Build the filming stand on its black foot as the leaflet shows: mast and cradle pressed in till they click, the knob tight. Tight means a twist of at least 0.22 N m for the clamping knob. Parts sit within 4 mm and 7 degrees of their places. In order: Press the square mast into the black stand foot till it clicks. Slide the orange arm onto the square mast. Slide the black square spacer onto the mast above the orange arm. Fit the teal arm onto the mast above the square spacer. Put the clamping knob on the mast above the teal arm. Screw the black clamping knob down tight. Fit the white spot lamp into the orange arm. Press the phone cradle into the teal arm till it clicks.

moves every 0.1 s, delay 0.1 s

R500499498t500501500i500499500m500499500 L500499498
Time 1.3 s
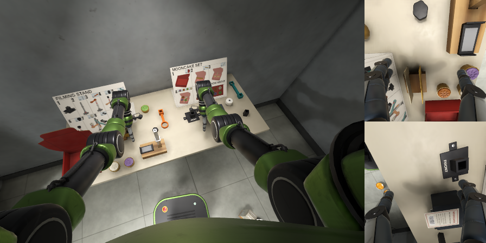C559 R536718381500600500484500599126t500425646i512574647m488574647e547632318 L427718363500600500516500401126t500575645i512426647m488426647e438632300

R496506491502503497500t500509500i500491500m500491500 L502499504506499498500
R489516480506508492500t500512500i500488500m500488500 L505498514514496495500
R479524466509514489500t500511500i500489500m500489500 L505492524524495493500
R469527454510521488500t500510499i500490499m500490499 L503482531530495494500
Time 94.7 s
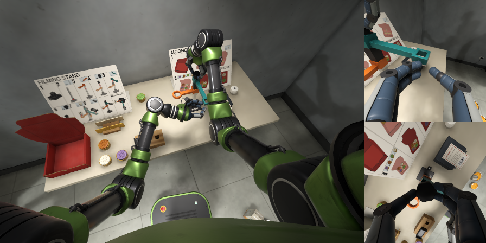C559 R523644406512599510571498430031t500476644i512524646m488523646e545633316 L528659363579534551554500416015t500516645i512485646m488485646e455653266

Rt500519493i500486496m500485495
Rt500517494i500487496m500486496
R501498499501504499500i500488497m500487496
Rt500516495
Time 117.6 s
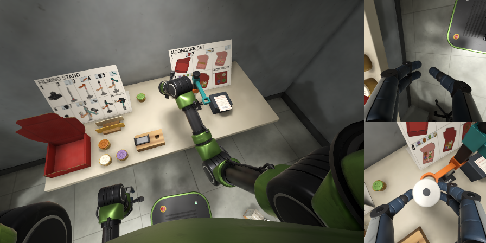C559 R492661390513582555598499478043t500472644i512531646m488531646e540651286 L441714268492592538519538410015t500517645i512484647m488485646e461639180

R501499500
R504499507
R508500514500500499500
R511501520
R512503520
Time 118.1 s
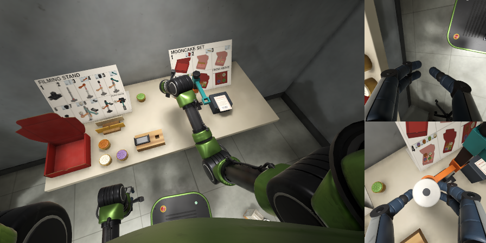C559 R494662393513582555598499478043t500472644i512531646m488531646e540651288 L441714268492592538519539410015t500517645i512484647m488485646e461639180

R509505515
R506508508
R502513502
R501517499
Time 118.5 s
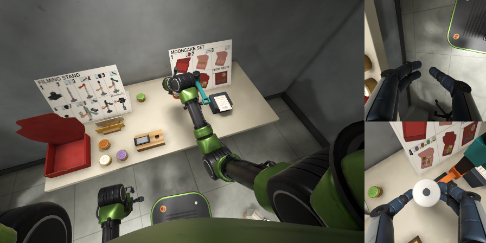C559 R496664398513582555598499478043t500472644i512531646m488531646e540649291 L441714268492592538519538410015t500517645i512484647m488485646e461639180

R500518498500499500500
R500515499
R501510499
R501505499
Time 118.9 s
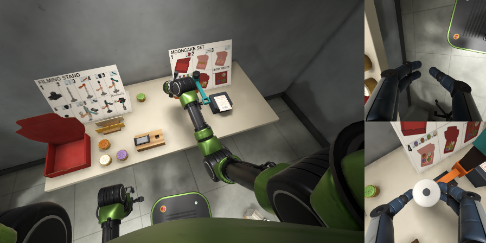C559 R496669398513582555598498479043t500472644i512531646m488531646e541650289 L441714268492592538519539410015t500517645i512484647m488485646e461639180

hold
hold
Rt500517495i500484496m500484496
Rt500499500i500499500m500499500
Rt500499500i500501500m500501500
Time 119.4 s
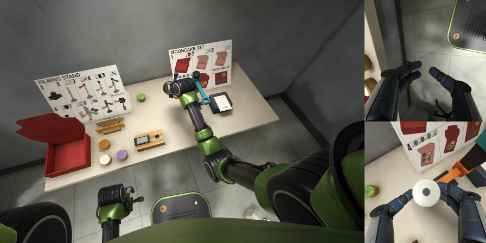C559 R496670398513582555598498479044t500471644i512531646m488532646e541650289 L441714268492592538519538410015t500517645i512484647m488485646e461639181

Rt500498500i500503500m500503500
Rt500498500i500504500m500504500
Rt500495500i500505500m500505500
Rt500494501
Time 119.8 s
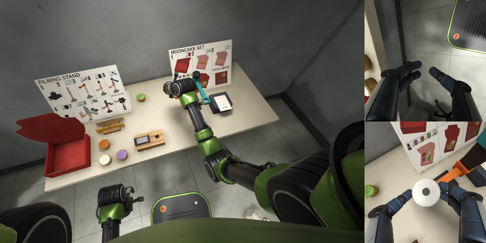C559 R496670398513582555598498479050t500467644i512534646m488535646e541650289 L441714268492592538519538410015t500517645i512484647m488485646e461639180

Rm500502500
hold
hold
R499492496t500495500i500504500m500504500
R498480490
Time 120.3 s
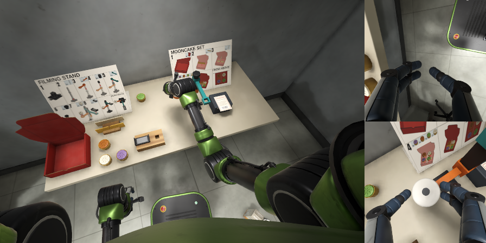C559 R496670398513582555598499479059t500462645i512537646m488538646e541650289 L441714268492592538519538410015t500517645i512484647m488485646e461639180

R496470480500501502500
R493467468501502505500
R486475455501502509500t500493500i500508500m500507500
R478491442500501512500t500484500i500516500m500516500
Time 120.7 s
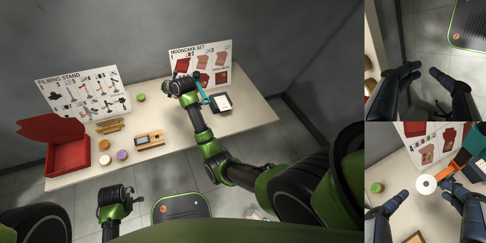C559 R495662391511582555598502478067t500457645i512541646m488541646e541651287 L441714268492592538519538410015t500517645i512484647m488485646e461639180

R469507436498497512500t500482500i500519500m500518500
R461519436495491508500t500487500
R454526440494486503500
R450531443493482499500i500502500
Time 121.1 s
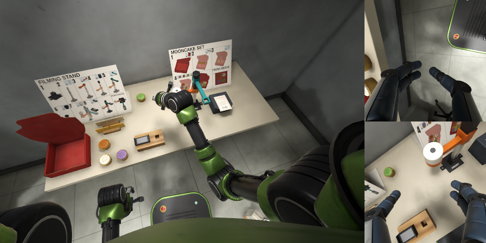C559 R484664372499584554598512482103t500439645i512560646m488559646e544655275 L441714268492592538519539410015t500517645i512484647m488485646e461639181

R448533445492480496500
R447534446492478494500
R447534447492478493500
R447533447493478493500
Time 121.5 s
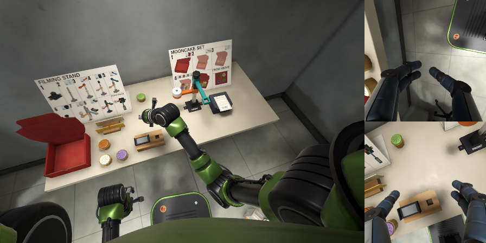C559 R467675354492589545600507503105t500438645i512561646m488560646e544656269 L441714268492592538519538410015t500517645i512484647m488485646e461639181

R451530451493480494500
R459525459495483495500
R471518471496488496500
R485510483
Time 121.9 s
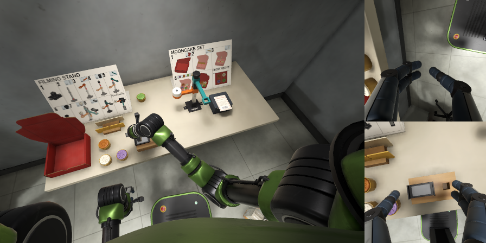C559 R451684339490592538597500524105t500438645i512561646m488560646e539656269 L441714268492592538519539410015t500517645i512484647m488485646e461639181

R494504493
hold
hold
hold
hold
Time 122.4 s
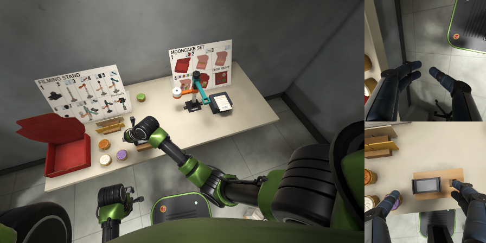C559 R448686336490593536596499528105t500438645i512561646m488560646e537655270 L441714268492592538519539410015t500517645i512484647m488485646e461639181

hold
hold
R502500499
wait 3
R501509501
R501518503
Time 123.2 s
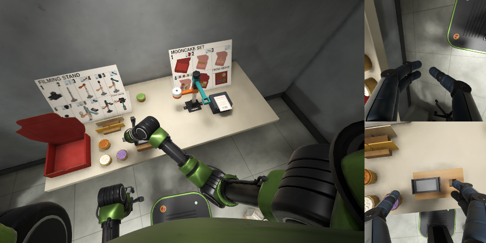C559 R449686336490593536596499528105t500438645i512561646m488560646e537655270 L441714268492592538519539410015t500517645i512484647m488485646e461639181

R501527504
R501529505
R501530505
R501527504500499500500
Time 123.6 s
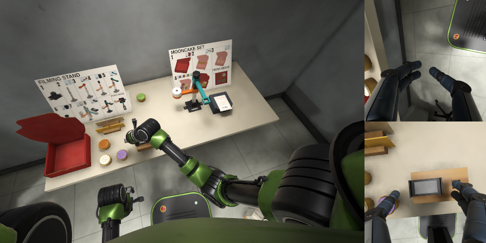C559 R449693337490593536596499528105t500438645i512561646m488560646e538655269 L441714268492592538519539410015t500517645i512484647m488485646e461639181

R501519502
hold
R501503500
hold
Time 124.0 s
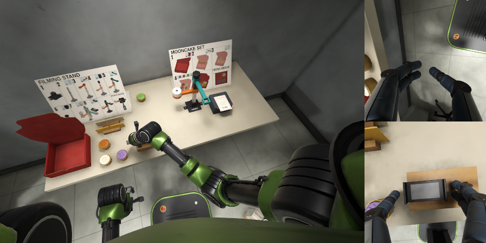C559 R449701338490593535596499529105t500438645i512561646m488560646e538655269 L441714268492592538519539410015t500517645i512484647m488485646e461639181

hold
Rt500504500i500495500m500495500
Rt500512500i500488500m500487500
Rt500512500i500488500m500487500
Rt500511500i500489500m500494500
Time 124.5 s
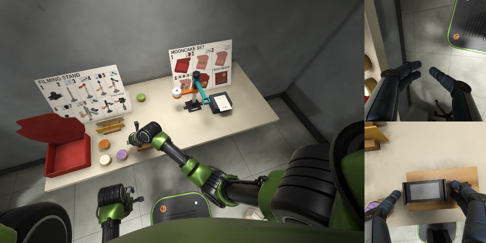C559 R449701338490593535596499529096t500443646i512556646m488555646e538655269 L441714268492592538519539410015t500517645i512484647m488485646e461639181

Rt500505500i500495500m500495500
Rt500506500i500496500m500494500
Rt500520499i500485500m500483500
Rt500532495i500475498m500474498
R500498500t500536493i500472497m500471497
R500490500t500538492i500471496m500469496
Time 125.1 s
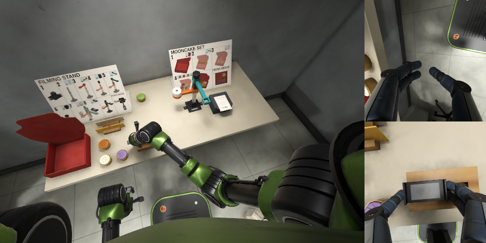C559 R449701338490593535596499529078t500452645i512547647m488547646e538655269 L441714268492592538519539410015t500517645i512484647m488485646e461639181

R501480500500501500500i500470496m500468495
R507466502500504500500t500537492
R516455505500508500500
R532450512500515500500
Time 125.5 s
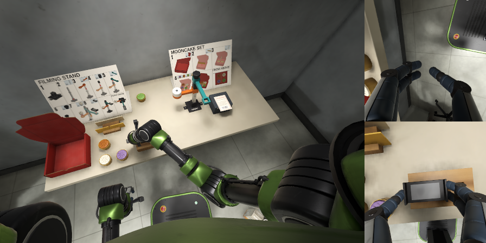C559 R449697338490593535596499529078t500453645i512547646m488547646e538655270 L441714268492592538519538410015t500517645i512484647m488485646e461639181

R547451517500523500500
R558453521500528500500
R563454523500531500500
R564453524500532499500
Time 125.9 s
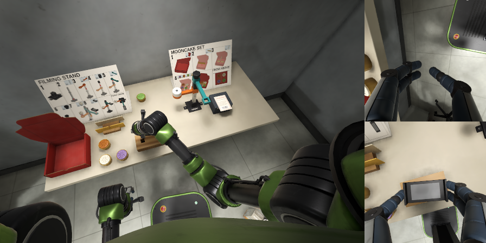C559 R462680343497593537600500507077t500453645i512547646m488547646e541656269 L441714268492592538519539410015t500517645i512484647m488485646e461639181

R564453525500532499500
R564453525500532499500
R564453525500532499500
R564454525500532499500
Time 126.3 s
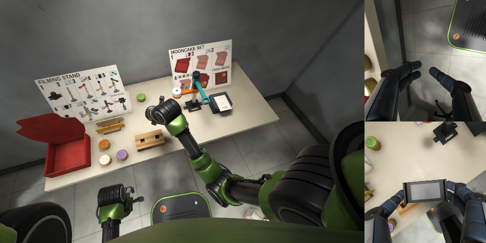C559 R482665351510593535596500472077t500453645i512547646m488547646e543656271 L441714268492592538519539410015t500517645i512484647m488485646e461639181

R564454525500532499500
R564454525500533499500
R563455524500533499500
R559459523500533499500
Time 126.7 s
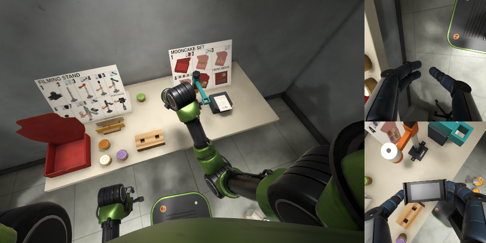C559 R503650359522593529580500441077t500453645i512547646m488547646e541654278 L441714268492592538519539410015t500517645i512484647m488485646e461639181

R555465522500533499500
R547476519500533499500
R538489515500532499500
R527505510500526499500
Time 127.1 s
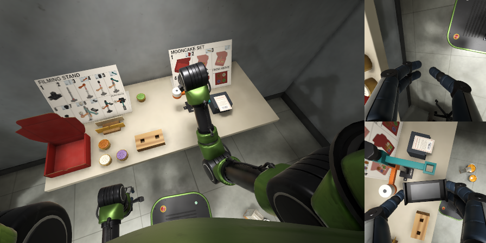C559 R522639367531593519553499416077t500453645i512547646m488547646e540650289 L441714268492592538519539410015t500517645i512484647m488485646e461639180

R517516505500518499500
R509516502500510499500
hold
hold
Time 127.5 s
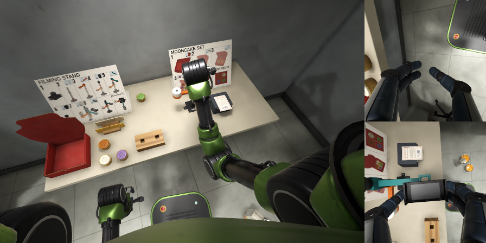C559 R528641369535593511533499405077t500453645i512547646m488547646e540650290 L441714268492592538519538410015t500517645i512484647m488485646e461639180

hold
hold
R509501502500500501500
R517504505499500501500
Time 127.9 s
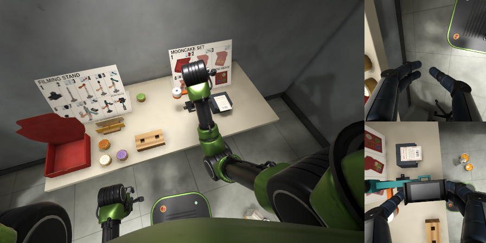C559 R529643369535593510530498405077t500453645i512547646m488547646e541650290 L441714268492592538519538410015t500517645i512484647m488485646e461639180

R518507505
R513510504499500501500
R507511501
R503511500
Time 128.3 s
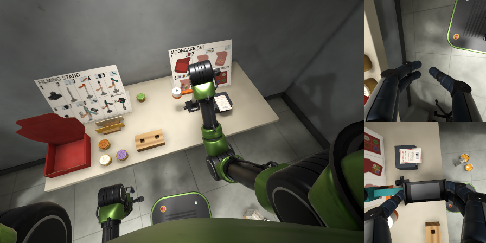C559 R534645371534594509530498405077t500453645i512547646m488547646e543650290 L441714268492592538519538410015t500517645i512484647m488485646e461639180

R501508499
hold
hold
hold
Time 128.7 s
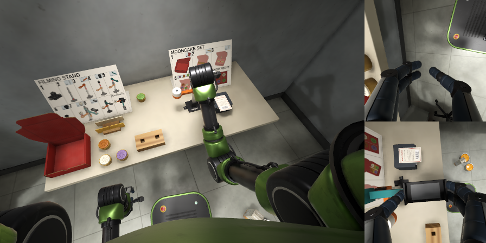C559 R534648371534594508530498405077t500453645i512547646m488547646e544651288 L441714268492592538519538410015t500517645i512484647m488485646e461639180

hold
R500503499
R500506499
R500509498
R500510498
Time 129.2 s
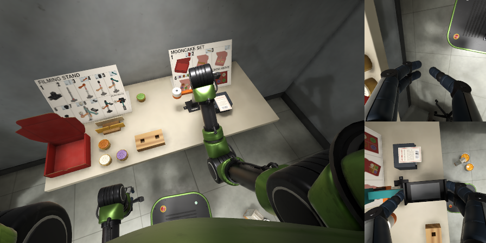C559 R534649371534594509530498405077t500453645i512548646m488547646e544651288 L441714268492592538519538410015t500517645i512484647m488485646e461639180

R500512499
R500515499
R501515499
R501515499
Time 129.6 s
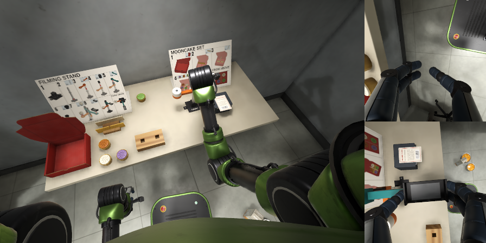C559 R534650372534593510530499405077t500453645i512548646m488547646e544652288 L441714269492592538519539410015t500517645i512484647m488485646e461640181

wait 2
R501509499
R501504499
R501499500
R501496499
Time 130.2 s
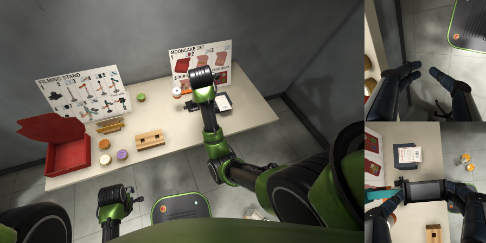C559 R534650372534593509530499405077t500453645i512547646m488547646e544652288 L441714269492592538519539410015t500517645i512484647m488485646e461640181

R500495499
hold
hold
hold
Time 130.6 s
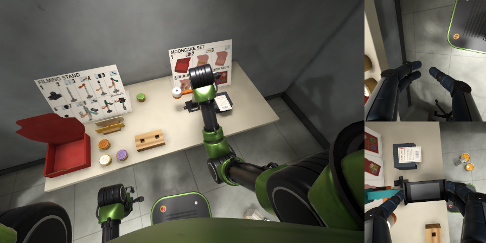C559 R534649371534594508530498405077t500453645i512547646m488547646e544651287 L441713268492592538519538410015t500517645i512484647m488485646e461639180

Rt500529496i500477498m500476498
Rt500510500i500492500m500492500
Rt500499500i500501500m500501500 L500500499
Rt500498500i500502500m500502500
Rt500497500i500503500m500503500
Rt500497500i500504500m500504500
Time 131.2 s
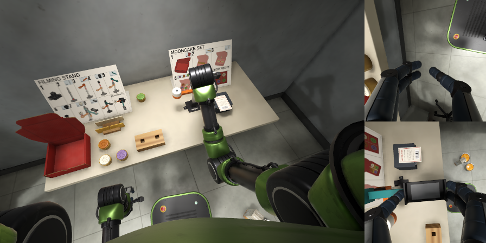C559 R534648371534594509530498405083t500450645i512550647m488550647e544651288 L441713268492592538519538410015t500517645i512484647m488485646e461639180

Rt500493500i500506500m500506500
Rt500495500i500503500m500503500
R501500499t500498501
hold
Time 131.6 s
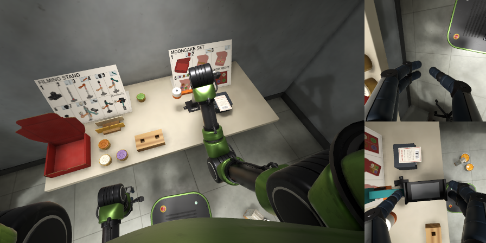C559 R534648371534594508530498405093t500444645i512554647m488554647e544651288 L441714268492592538519538410015t500517645i512484647m488485646e461639180

R500498499t500497500i500504500m500504500
R497488498
R494475497t500497500
R492463497
R491457496
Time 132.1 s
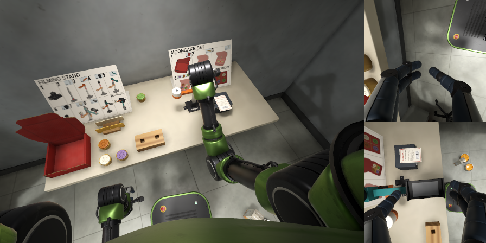C559 R533644371534594509530498405099t500441645i512558647m488558647e543650290 L441714268492592538519539410015t500517645i512484647m488485646e461639181

R493455497
R496458497
R499471498
R500484499
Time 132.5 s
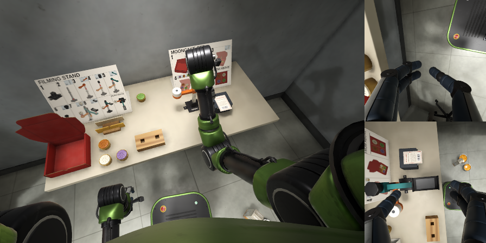C559 R531630370534594509530498405100t500441646i512558647m488558647e539646298 L441714268492592538519538410015t500517645i512484647m488485646e461639180

hold
hold
hold
hold
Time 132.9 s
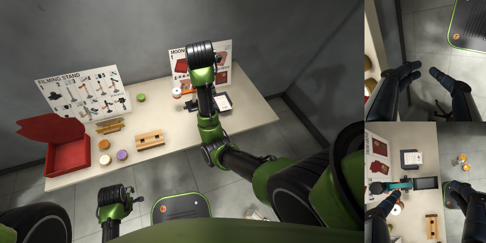C559 R531628370534594509530498405100t500441646i512558647m488558647e537644301 L441714268492592538519538410015t500517645i512484647m488485646e461639180

hold
hold
hold
hold
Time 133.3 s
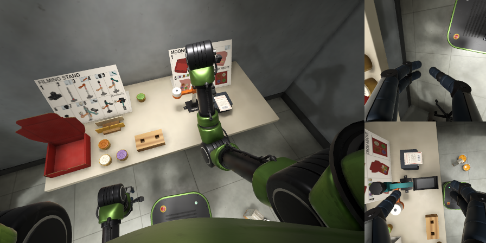C559 R531628370534594508530498405100t500441646i512558647m488558647e537644301 L441714268492592538519538410015t500517645i512484647m488485646e461639180

hold
hold
